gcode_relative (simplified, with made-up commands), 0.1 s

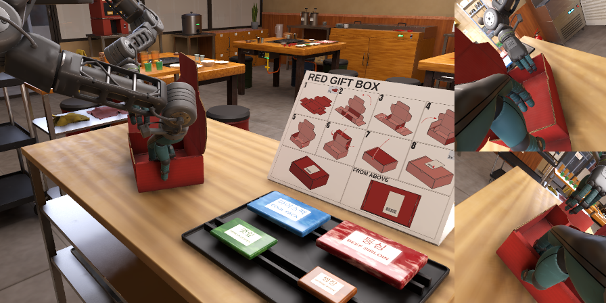R 221 -367 861, 7 1 -100, -32 95 -1, 3, tips 18 41 123, 23 62 124, 6 57 122, -10 44 55. L 175 -124 925, 4 -5 -100, -33 94 -6, 55, tips 15 -12 124, 24 -81 125, 6 -82 125, -10 -41 66. Base. Camera 156 -1242 1262, 23 90 -37, 97 -25 -1

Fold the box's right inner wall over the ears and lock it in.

T1 G91 G1 X0.0 Y0.0 Z0.0 A0.0 B0.0 C0.0 S0.0
T2 G91 G1 X-1.7 Y-0.3 Z-13.2 A0.0 B0.0 C0.0 S54.6
